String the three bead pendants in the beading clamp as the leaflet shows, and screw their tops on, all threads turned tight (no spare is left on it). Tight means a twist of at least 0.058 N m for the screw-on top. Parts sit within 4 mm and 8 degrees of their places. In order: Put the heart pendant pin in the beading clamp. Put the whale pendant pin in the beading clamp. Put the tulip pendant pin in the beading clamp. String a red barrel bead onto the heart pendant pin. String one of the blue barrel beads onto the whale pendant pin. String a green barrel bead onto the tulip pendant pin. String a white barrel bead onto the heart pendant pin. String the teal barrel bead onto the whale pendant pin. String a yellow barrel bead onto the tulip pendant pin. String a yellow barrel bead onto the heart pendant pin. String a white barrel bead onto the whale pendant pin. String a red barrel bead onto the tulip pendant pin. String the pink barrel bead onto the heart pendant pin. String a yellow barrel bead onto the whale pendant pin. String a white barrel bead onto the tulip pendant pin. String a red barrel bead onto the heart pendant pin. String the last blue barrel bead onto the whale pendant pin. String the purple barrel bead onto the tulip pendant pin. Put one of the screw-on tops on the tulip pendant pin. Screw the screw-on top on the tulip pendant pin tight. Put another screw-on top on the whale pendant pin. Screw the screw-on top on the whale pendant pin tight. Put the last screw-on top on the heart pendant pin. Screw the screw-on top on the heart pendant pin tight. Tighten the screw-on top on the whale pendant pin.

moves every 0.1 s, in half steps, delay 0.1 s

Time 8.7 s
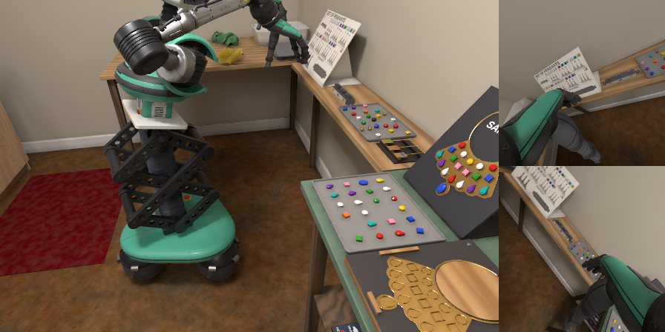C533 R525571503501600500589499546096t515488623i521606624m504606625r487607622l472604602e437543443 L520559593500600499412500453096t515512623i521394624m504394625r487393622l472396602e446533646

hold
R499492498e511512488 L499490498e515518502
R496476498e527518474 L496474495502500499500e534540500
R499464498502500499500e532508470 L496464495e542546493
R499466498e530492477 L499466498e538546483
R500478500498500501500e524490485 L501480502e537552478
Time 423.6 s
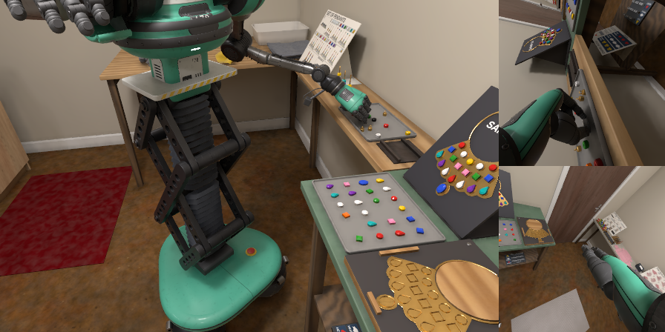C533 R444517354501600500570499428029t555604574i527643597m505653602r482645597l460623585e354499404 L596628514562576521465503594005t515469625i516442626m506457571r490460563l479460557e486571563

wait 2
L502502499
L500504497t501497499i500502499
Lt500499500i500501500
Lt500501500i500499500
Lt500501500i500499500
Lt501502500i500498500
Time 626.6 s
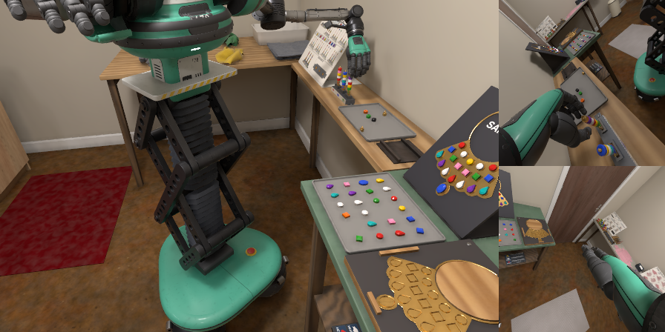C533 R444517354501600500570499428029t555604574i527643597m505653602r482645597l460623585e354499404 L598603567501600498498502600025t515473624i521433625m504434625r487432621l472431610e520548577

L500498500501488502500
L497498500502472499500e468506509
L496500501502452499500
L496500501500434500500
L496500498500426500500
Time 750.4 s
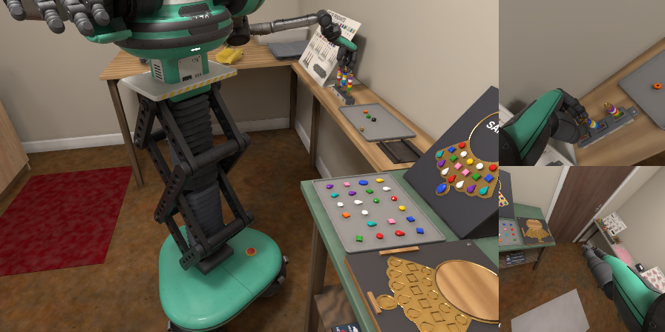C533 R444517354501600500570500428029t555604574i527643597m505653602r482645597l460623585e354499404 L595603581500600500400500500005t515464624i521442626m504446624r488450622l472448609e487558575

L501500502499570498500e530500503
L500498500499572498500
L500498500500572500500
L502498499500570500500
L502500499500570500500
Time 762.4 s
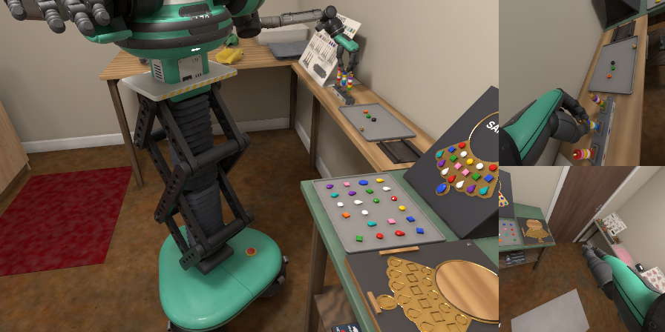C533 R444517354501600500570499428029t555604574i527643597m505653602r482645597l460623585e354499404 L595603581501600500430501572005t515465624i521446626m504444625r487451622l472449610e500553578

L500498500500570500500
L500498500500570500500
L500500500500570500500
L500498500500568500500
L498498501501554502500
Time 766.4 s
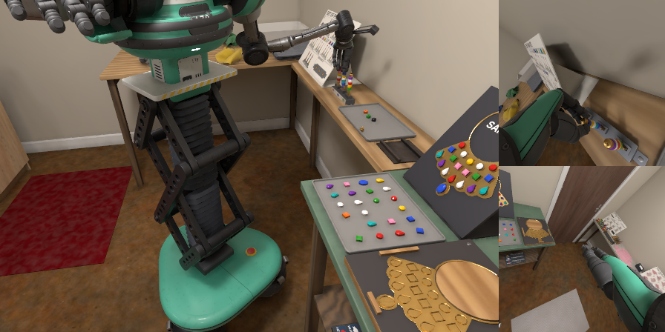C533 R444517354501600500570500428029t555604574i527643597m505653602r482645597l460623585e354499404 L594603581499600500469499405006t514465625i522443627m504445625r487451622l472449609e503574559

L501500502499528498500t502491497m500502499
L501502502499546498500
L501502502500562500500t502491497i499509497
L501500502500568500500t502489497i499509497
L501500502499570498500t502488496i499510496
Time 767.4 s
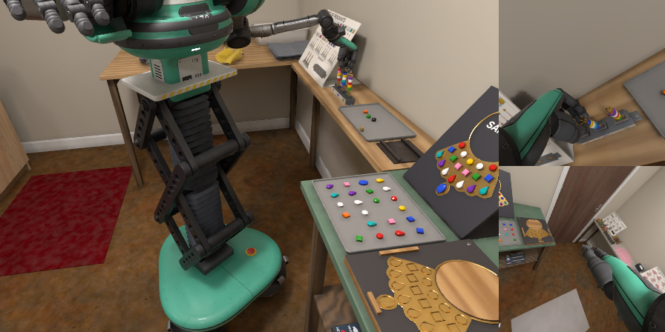C533 R444517354501600500570499428029t555604574i527643597m505653602r482645597l460623585e354499404 L595603581500600500401500487005t514465624i522444626m504445625r487452622l472449609e487559574

L500500503499570498500e515482514
L501500502499572498500e528500502
L502500499499572498500
L500500500500570500500
L500498500500570500500
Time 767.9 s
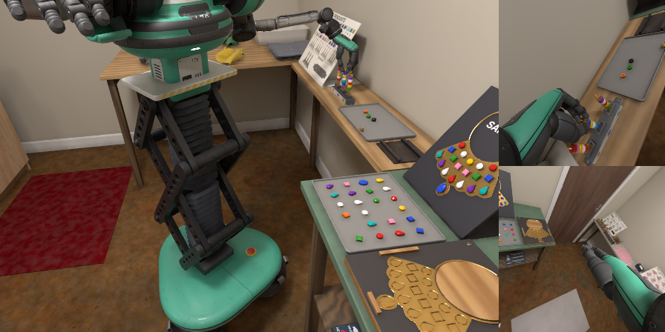C533 R444517354501600500570500428029t555604574i527643597m505653602r482645597l460623585e354499404 L595603581500600499414501551005t514465624i522444626m504445625r487452622l472449609e494556577

L500498500500570500500
L500500500500570500500
L500500500500570500500
L500498500500570500500
L500498500500570500500
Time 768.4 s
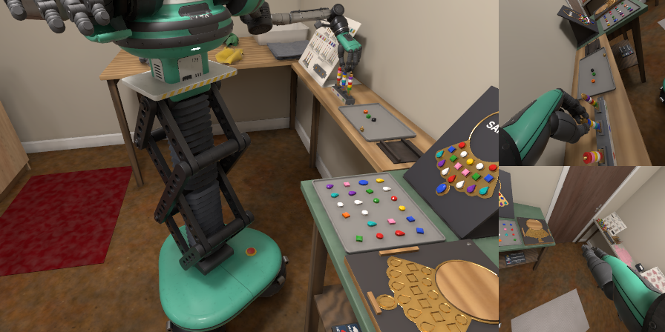C533 R444517354501600500570499428029t555604574i527643597m505653602r482645597l460623585e354499404 L595603581501600499463501593005t514465624i522444626m504445625r487452622l472449609e511550578

L500498500500568500500
L500498500500554500500e556468497
L500498500500538500500t501491498i499508498m500501500
L500500500501520502500t500497499i500503499
Lt500501500i500499500m500499500r500499500l500499500
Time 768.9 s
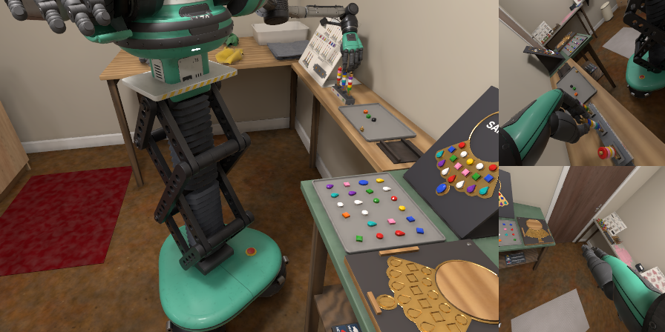C533 R444517354501600500570499428029t555604574i527643597m505653602r482645597l460623585e354499404 L595603581501600498506502600006t514465625i522443627m504445625r487452622l472449609e524544577

Lt500501500r500498500l500498500
L498500501500496500500t500502500i500498500m500498500r500497500l500497500
L500500500500484500500t500502500i500498500m500497500r500497500l500497500
L501500502500470500500t501506500i500493500m500494500r500493500l500494500
L501500502502450499500t501507500i499491499m500491500r500487500l500489500
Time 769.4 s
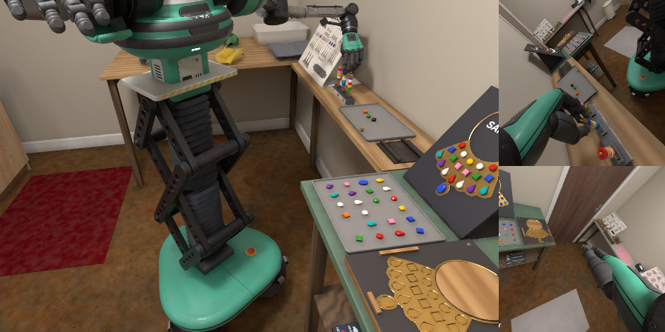C533 R444517354501600500570500428029t555604574i527643597m505653602r482645597l460623585e354499404 L595603581500600499495501600013t514469625i522440626m504441625r487447622l473445609e521545578

L500500503502432499500t501505500i499493499m500492500l500487500e428524512
L498500504500424500500i499497499r500491500
L498500504500422500500r500494500l500494500
L498500501500422500500
L498500501499422498500r500498500
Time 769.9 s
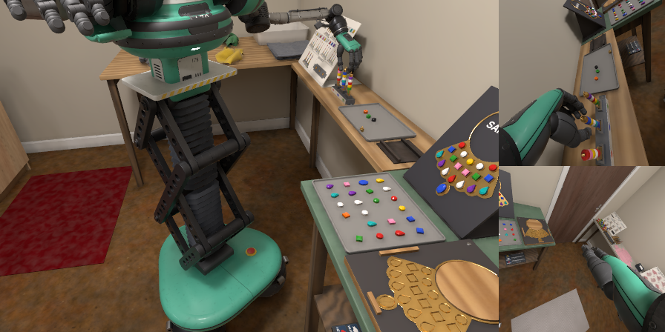C533 R444517354501600500570500428029t555604574i527643597m505653602r482645597l460623585e354499404 L595603582500600500432500574026t515474625i521433625m504434625r487433622l472431609e502552579

L498500501499422498500t500499500e436530484
L499500498500424500500e446534478
L499500498500424500500
L499500498500422500500
L499500498500422500500
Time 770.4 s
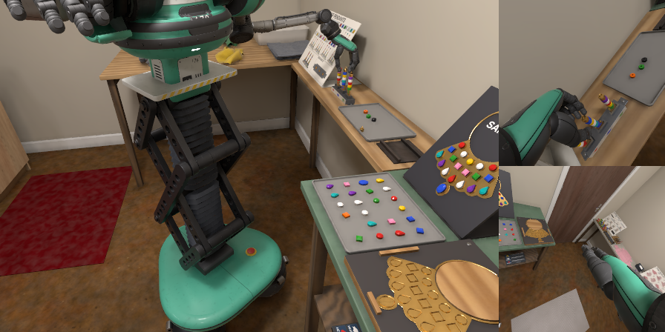C533 R444517354501600500570499428029t555604574i527643597m505653602r482645597l460623585e354500403 L594603582500600499400500509025t515473625i521433625m504434625r487433622l472431609e488559575

L500500497500424500500e491536468
L500500497501424502500
L500500497501422502500
L500502497501422502500
L500500497500422503500t500496500i500502500m500502500r500503500l500503500
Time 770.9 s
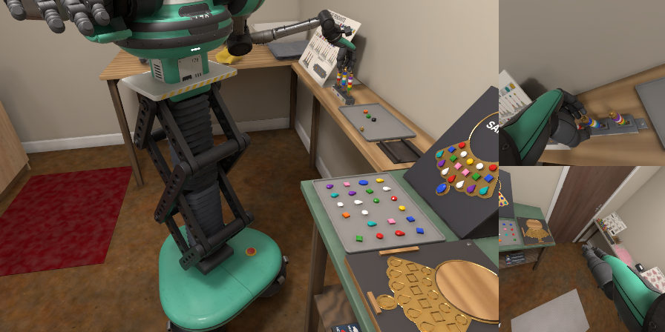C533 R444517354501600500570499428029t555604574i527643597m505653602r482645597l460623585e354499404 L594603582500600499419500441025t515473625i521433625m504434625r487433622l472431609e490569565

L500500497500422503500t500494500i500504500m500504500r500505500l500505500
L500500497501426502500i500504500r500505500l500506500e556520473
L502500499501442502500t500495500i500505500m500504500r500505500l500506500
L500502500500460503500t500495500i500505500m500504500r500505500l500506500
L500502500500478503500t500495500i500505500m500504500r500505500l500506500
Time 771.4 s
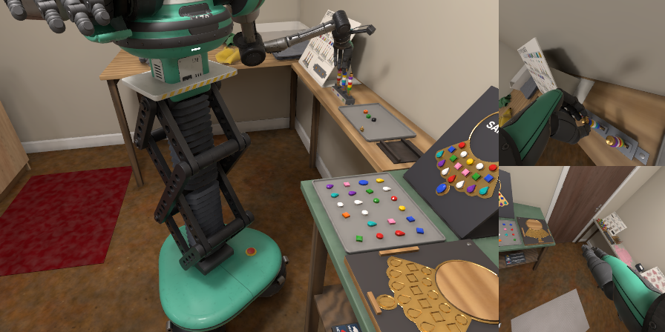C533 R444517354501600500570499428029t555604574i527643597m505653602r482645597l460623585e354499404 L594603582501600499466499406012t515466625i521439625m504439625r487440622l472439610e501575558

Lt500497500i500503500m500504500r500505500l500506500
L499500498500498503500t500500499i500500499m500504500r500505500l500506500
Li500500499m500504500r500506500l500505500
Lm500504500r500505500
Li500499500m500505500
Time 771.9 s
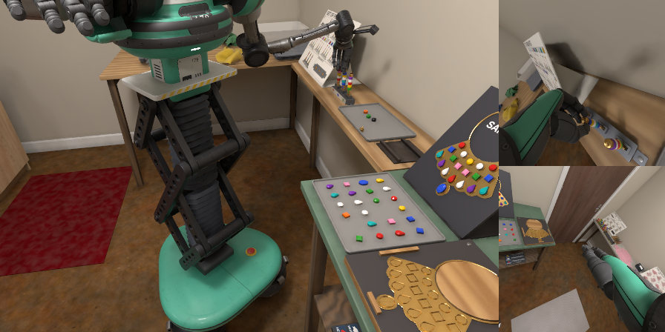C533 R444517354501600500570499428029t555604574i527643597m505653602r482645597l460623585e354499404 L594603581499600499470499405009t515466624i521439625m504445625r487448622l472447610e503575557

L500500500500504500500m500505500
L500500500500514500500t501496499i500501500m500499500r500498500l500498500
L500500500500528500500t501491498i499505499m501499499r500499500
L498500501500548500500t501488497i499507498m501500499
L498500501500562500500
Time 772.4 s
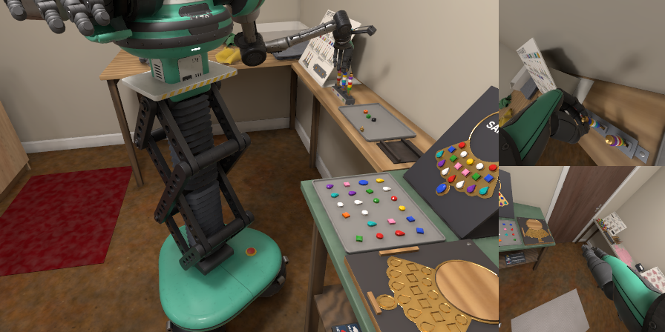C533 R444517354501600500570500428029t555604574i527643597m505653602r482645597l460623585e354499404 L594603582499600499450499413005t515462624i521438625m504447624r487448622l472445610e498574560

L500500503499568498500i500508498l500501500e449474533
L500500503499570498500
L498500501499570498500i500509497
L498500501499570498500m500501499r500501500
L500500503499570498500
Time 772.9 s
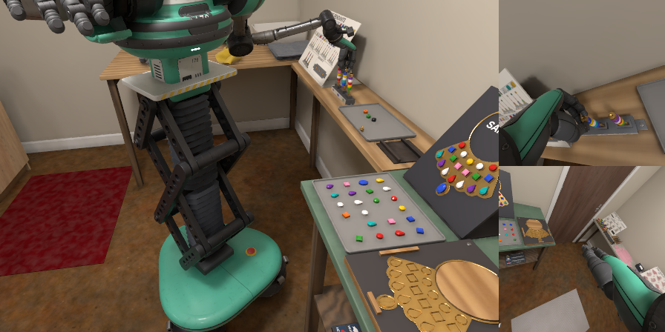C533 R444517354501600500570500428029t555604574i527643597m505653602r482645597l460623585e354499404 L594603582499600500408499462004t515462624i521439625m505448624r487448622l472446610e487565569

L501500502499570498500
L501500502499570498500
L501498502499572498500
L501498502499572498500
L501500502499570498500
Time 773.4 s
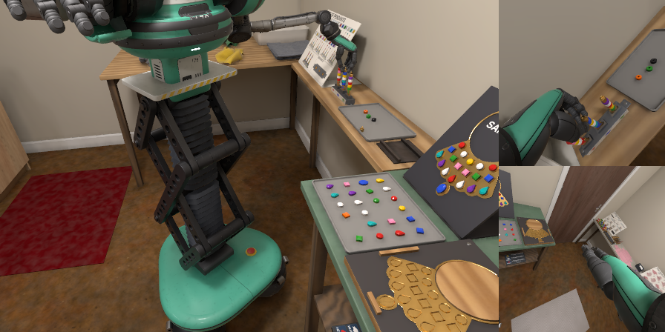C533 R444517354501600500570499428029t555604574i527643597m505653602r482645597l460623585e354499404 L595603582500600500404500527003t515462624i521439625m505449624r487449622l472446610e489556577

L503500500500570500500
L503498500500570500500
L503498500500570500500
L503498500500570500500
L502498499500570500500
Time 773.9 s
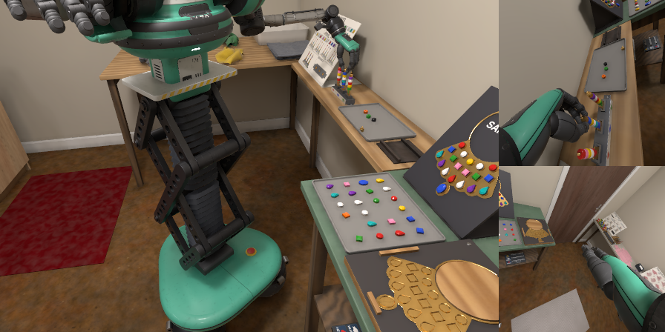C533 R444517354501600500570499428029t555604574i527643597m505653602r482645597l460623585e354499404 L595603582501600500441501580003t515462624i521439625m505449624r487449622l472446610e504552579

L502498499500570500500t502491497m500500501
L502500499500570500500
L502500499500568500500
L502498499500554500500
L500498500501536502500t501493498i499507498
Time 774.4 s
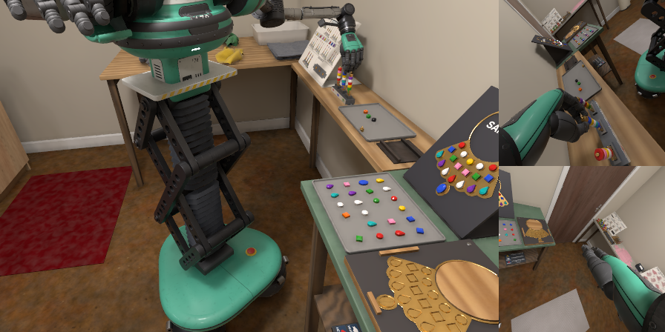C533 R444517354501600500570499428029t555604574i527643597m505653602r482645597l460623585e354499404 L596603581501600499498502600003t515462624i521439625m505448625r487449622l472446610e522545578

L500498500501520502500t500498500i500502500
Lt500501500i500499500m500499500r500499500l500499500
Lt500501500i500499500m500498500r500498500l500498500
L500500500500496500500t500502500i500498500m500497500r500497500l500497500
L500500500500484500500t500502500i500498500m500497500r500497500l500497500
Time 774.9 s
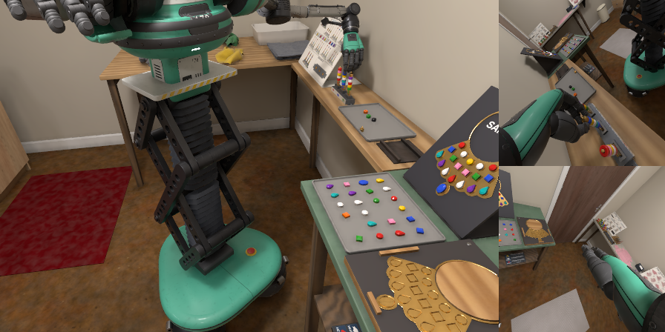C533 R444517354501600500570499428029t555604574i527643597m505653602r482645597l460623585e354499404 L596603581501600499506501600007t515464624i521437626m505447624r487447622l472445610e525544577

L498500501500468500500t500506500i500495500m500492501r500493500l500494500
L498500501500448500500t500508500i500494500m500488501r500487500l500491500
L497500503500432500500i500496499r500489500l500492500e428524512
L497500503500424500500i500500499r500492500l501493500
L497498503500422500500i500502500l501495500
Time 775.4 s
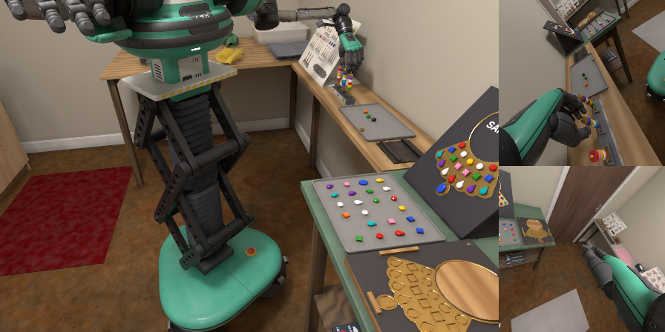C533 R444517354501600500570499428029t555604574i527643597m505653602r482645597l460623585e354499404 L595603582500600499456501590024t514472624i521431625m504434625r487434622l472434610e510550579

L498500501500424500500
L498500501500424500500
L499500498499422498500t500501500
L497500497502422499500e442530479
L496500498500424500500
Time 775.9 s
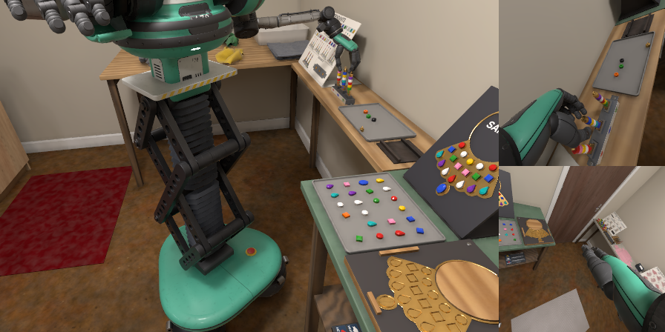C533 R444517354501600500570500428029t555604574i527643597m505653602r482645597l460623585e354499404 L595603582500600500407500538025t515473624i521433626m504434626r487433622l473431610e492556576

L499498498500424500500e465530475
L500500497500424500500
L500500497500422500500
L500502497500422500500
L500502497501422502500
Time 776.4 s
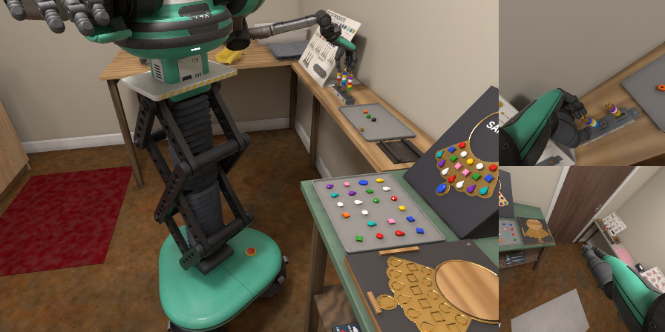C533 R444517354501600500570499428029t555604574i527643597m505653602r482645597l460623585e354499404 L594603582500600499406500467025t515473624i521433626m504434626r487433622l473431610e487565569

L500500497501424502500
L500500500501422502500t500498500i500503500m500503500r500503500l500503500
L500502497500422503500t500496500i500506500m500505500r500505500l500505500
L500502497500426503500m500505500r500505500l500505500
L500500497500442503500t500496501i500506500m499506500r500506500l500506500
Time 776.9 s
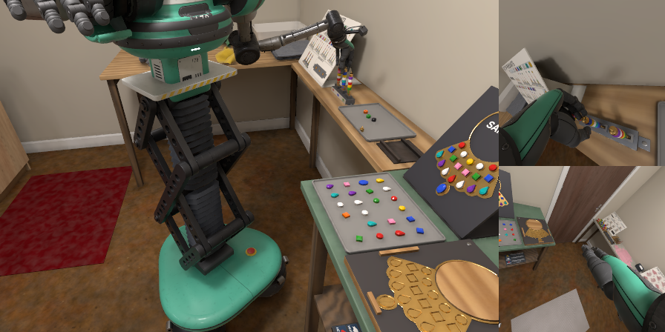C533 R444517354501600500570499428029t555604574i527643597m505653602r482645597l460623585e354499404 L594603582501600499451500413017t515470624i521438626m505438626r487437622l473435610e498575558

L500500497500460503500t500496501i500506500m499506500r500506500l500506500e536504490
L500502500500478503500t500496500i500506500m500506500r500506500l500506500
Lt500494500i500506500m500506500r500506500l500506500
Lt500498499i500506499m500506499r500506500l500506500
L499500498501500502500t501495498i499502499m500501499r500506500l500506500
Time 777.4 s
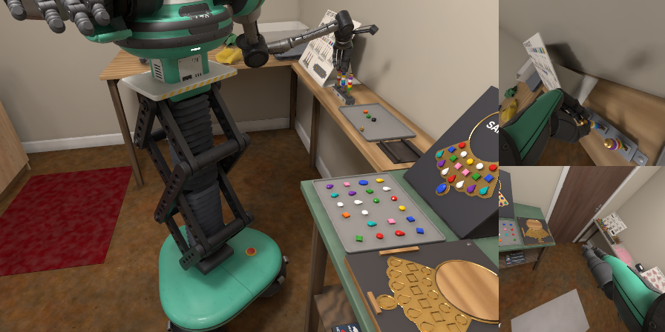C533 R444517354501600500570499428029t555604574i527643597m505653602r482645597l460623585e354499404 L594603582500600499469499405007t515467625i522445626m504445626r487446622l473444610e502575557

Lt501490496i499503498m500501498
Lt502485495i499505497m501501498
Lt501487496m501503498
Lt500492498i500505498
Lt500493498
L500498500500502500500
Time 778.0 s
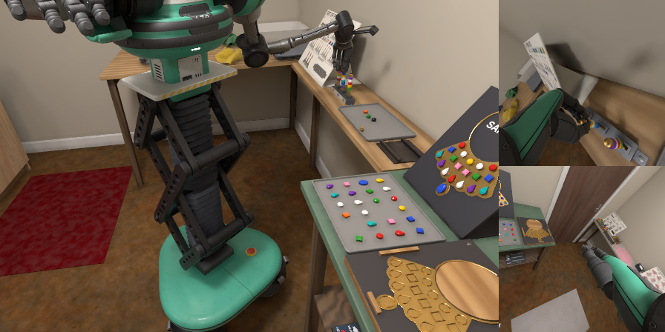C533 R444517354501600500570499428029t555604574i527643597m505653602r482645597l460623585e354499404 L594603581500600500469500405006t515465624i521444625m504444625r487450622l473448610e503575557

L503500500499512498500
L503500500499528498500
L502500499498546501500
L502500499500562500500t500491498i499506498
L503500500499570498500
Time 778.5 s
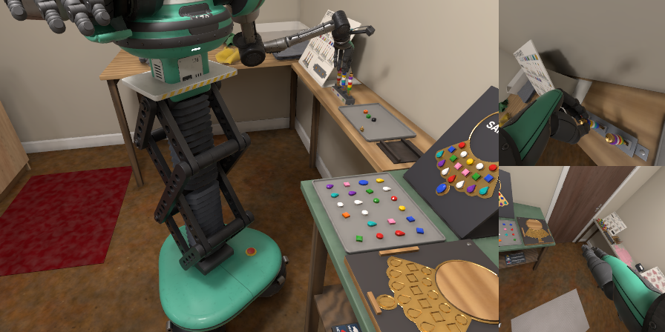C533 R444517354501600500570500428029t555604574i527643597m505653602r482645597l460623585e354499404 L595603581499600499445499416006t515465624i522444625m504444625r487450622l473449610e496573560

L501498502499570498500t501490497i499507498
L502500499499570498500t501489497
L502500499499570498500
L500500500499570498500
L498500501499570498500m500504498
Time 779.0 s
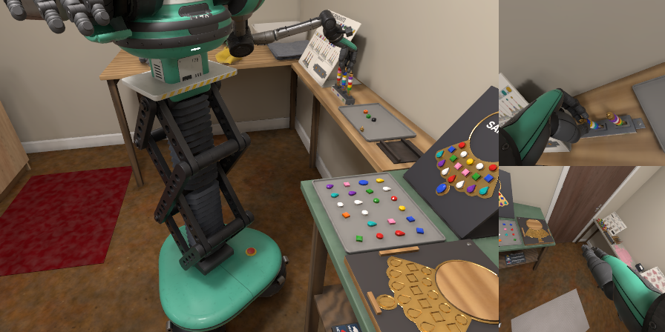C533 R444517354501600500570500428029t555604574i527643597m505653602r482645597l460623585e354499404 L595603581499600499405499468006t516464624i521444626m504444625r487450622l473449610e488565569

L498500501499570498500
L498500501499570498500
L498500501499570498500
L498498501499572498500
L498498501499572498500
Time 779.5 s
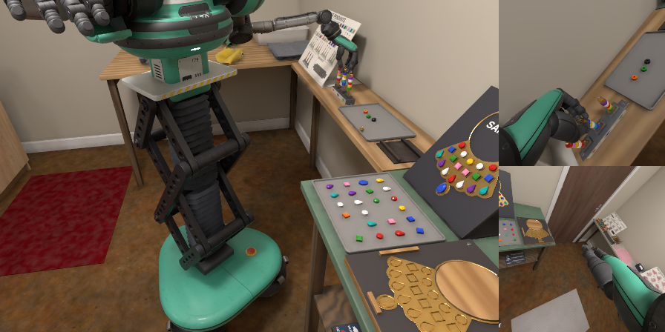C533 R444517354501600500570499428029t555604574i527643597m505653602r482645597l460623585e354499404 L595603581500600500406500533006t516464624i521444626m504444625r487450622l473449610e492557576

L501500502499570498500
L501500502500570500500
L500498500500570500500t499490497i499508497m500504499
L500498500500570500500
L500498500500570500500
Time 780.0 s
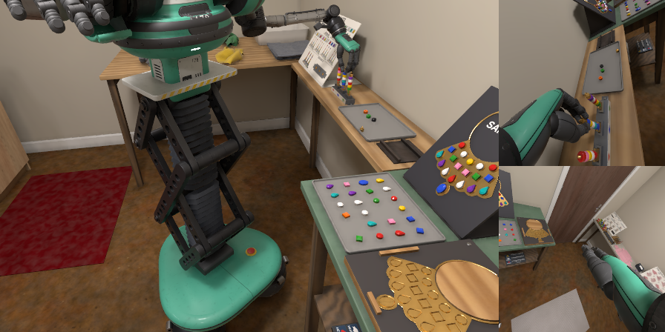C533 R444517354501600500570499428029t555604574i527643597m505653602r482645597l460623585e354499404 L595603581501600499446501584006t515464624i521444626m504444625r487450622l473449610e507552579

L500500500500570500500
L500500503500568500500
L500498503500554500500
L501498502500536500500t500492498i500506498m501503499
L500498500501520502500t500497499i500502499m500501499
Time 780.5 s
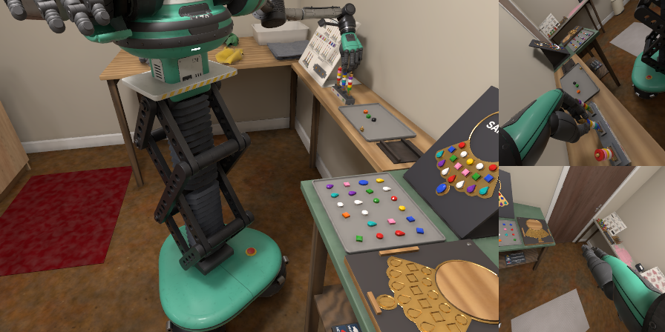C533 R444517354501600500570499428029t555604574i527643597m505653602r482645597l460623585e354499404 L595603581501600498501502600006t515465624i521444626m504444626r487450622l473449610e523545577

Lt500501500i500499500m500499500r500499500l500499500
Lt500501500i500498500m500499500r500498500l500498500
L500500500502496499500t500502500i500498500m500498500r500497500l500497500
L502500499500484500500t500502500i500498500m500497500r500497500l500497500
L501500502500468500500t500505500i500494500m500493500r500493500l501494500
